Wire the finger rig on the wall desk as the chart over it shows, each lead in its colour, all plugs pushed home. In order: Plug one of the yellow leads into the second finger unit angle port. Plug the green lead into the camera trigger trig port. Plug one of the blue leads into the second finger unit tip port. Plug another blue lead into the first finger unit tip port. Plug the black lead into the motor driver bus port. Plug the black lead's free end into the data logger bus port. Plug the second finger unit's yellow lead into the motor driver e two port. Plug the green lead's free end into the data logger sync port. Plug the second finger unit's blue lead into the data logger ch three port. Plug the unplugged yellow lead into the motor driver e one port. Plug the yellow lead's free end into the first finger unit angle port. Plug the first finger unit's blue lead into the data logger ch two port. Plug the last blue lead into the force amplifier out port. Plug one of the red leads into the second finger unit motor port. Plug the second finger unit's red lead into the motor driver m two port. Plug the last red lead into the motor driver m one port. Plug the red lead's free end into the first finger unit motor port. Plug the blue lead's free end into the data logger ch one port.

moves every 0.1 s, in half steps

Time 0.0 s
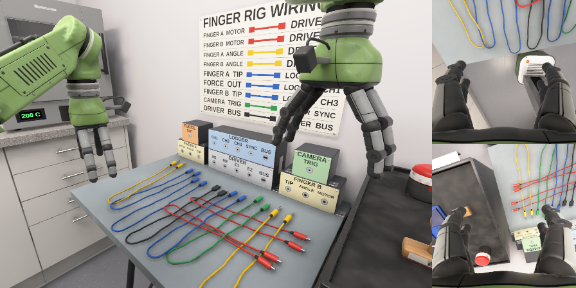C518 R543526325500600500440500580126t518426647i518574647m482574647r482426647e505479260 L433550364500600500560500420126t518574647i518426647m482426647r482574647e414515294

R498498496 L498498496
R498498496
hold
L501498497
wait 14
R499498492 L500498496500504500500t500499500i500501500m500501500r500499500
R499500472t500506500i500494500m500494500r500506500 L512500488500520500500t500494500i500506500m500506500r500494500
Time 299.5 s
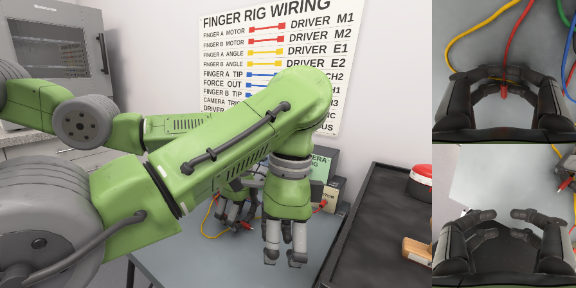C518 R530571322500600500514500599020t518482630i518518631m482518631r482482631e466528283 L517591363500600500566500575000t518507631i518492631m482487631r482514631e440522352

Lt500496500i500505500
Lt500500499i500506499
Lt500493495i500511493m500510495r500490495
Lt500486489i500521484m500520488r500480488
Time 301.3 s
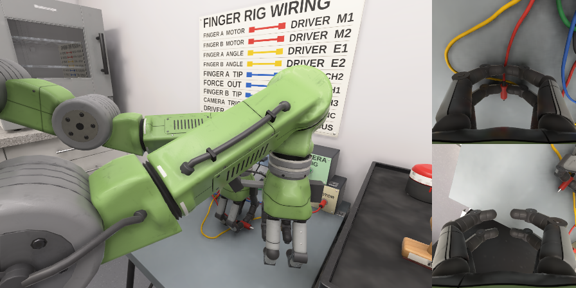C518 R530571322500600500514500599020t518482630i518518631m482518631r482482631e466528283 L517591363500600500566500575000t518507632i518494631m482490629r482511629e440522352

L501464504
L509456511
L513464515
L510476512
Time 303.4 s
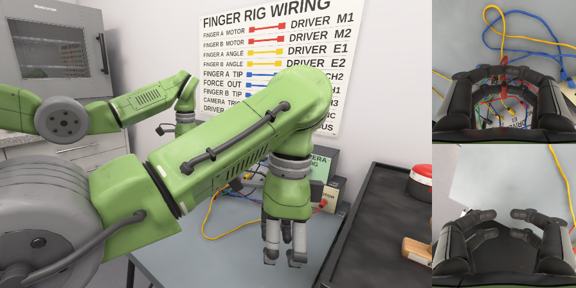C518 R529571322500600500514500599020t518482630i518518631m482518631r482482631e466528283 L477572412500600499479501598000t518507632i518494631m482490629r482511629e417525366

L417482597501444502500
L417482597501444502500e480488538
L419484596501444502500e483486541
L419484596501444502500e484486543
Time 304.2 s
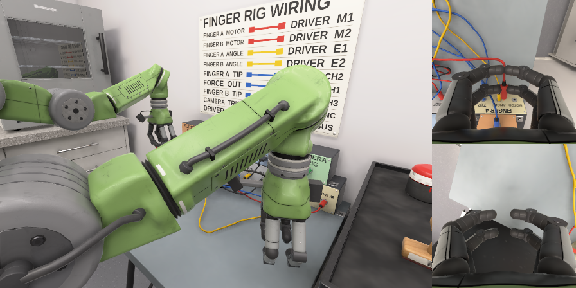C518 R529571322500600500514500599020t518482630i518518631m482518631r482482631e466528283 L451568444500600499424500565000t518507632i518494631m482490629r482511629e410522380

hold
hold
hold
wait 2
L500500497
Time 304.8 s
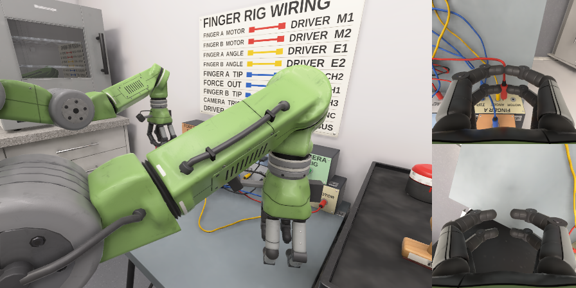C518 R529571322500600500514500599020t518482630i518518631m482518631r482482631e466528283 L451568444500600500424500565000t518507632i518494631m482490629r482511629e410522380

hold
Lr500475483
hold
hold
L489512509m500525482
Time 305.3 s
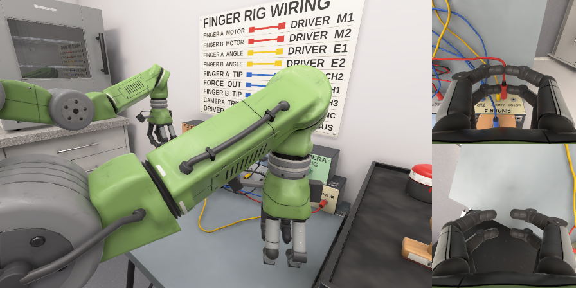C518 R529571322500600500514500599020t518482630i518518631m482518631r482482631e466528283 L451568443500600500424500565000t518507632i518494631m482490629r482511629e410522380

L483528520
L480542532
L484548540500500497500
L497550542
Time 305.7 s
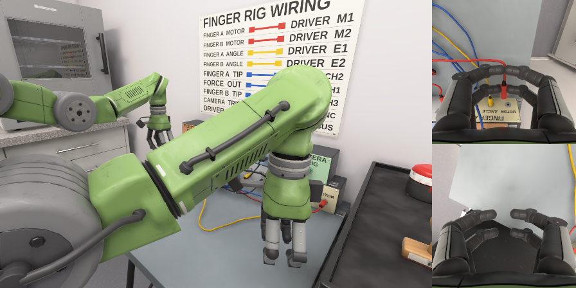C518 R529571322500600500514500599020t518482630i518518631m482518631r482482631e466528283 L448576449500600499424500565000t518507632i518494631m482490629r482511629e410524384

L508548543
L521538543
L528528539
L533518535
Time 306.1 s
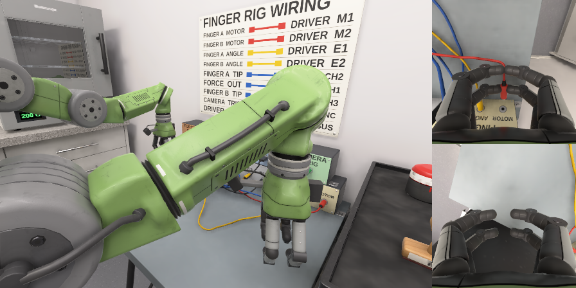C518 R529571322500600500514500599020t518482630i518518631m482518631r482482631e466528282 L451584457500600499424501565000t518507632i518494631m482490629r482511629e413522391

L527512529
L516504518
hold
hold
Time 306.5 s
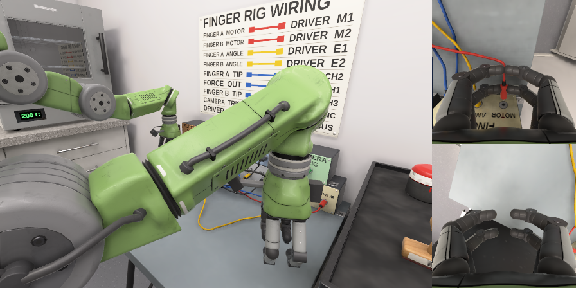C518 R529571322500600500514500599020t518482630i518518631m482518631r482482631e466528282 L455586462500600499424501565000t518507632i518494631m482490629r482511629e417519396

L499498498
hold
hold
L501498502
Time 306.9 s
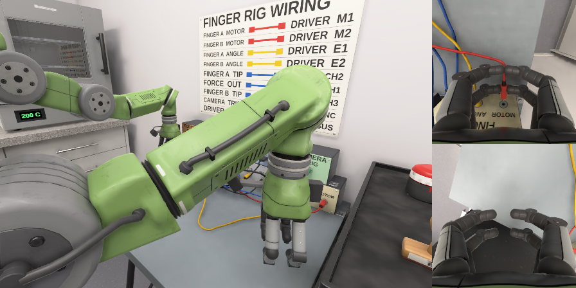C518 R529571322500600500514500599020t518482630i518518631m482518631r482482631e466528282 L455586462501600500424501565000t518507632i518494631m482490629r482511629e416520396

L505496506501500502500
L506496508
L506498508
L506500508
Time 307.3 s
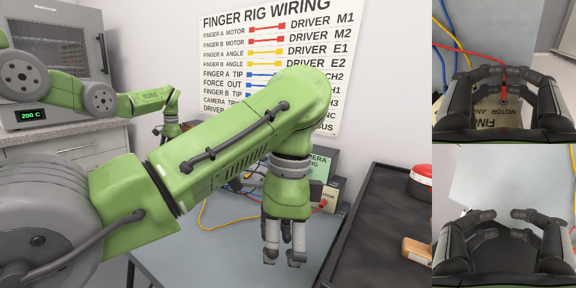C518 R529571322500600500514500599020t518482630i518518631m482518631r482482631e466528282 L457586464500600500424500565000t518507632i518494631m482490629r482511629e418518397

L506500508
L506498508
L506494508
L508492509
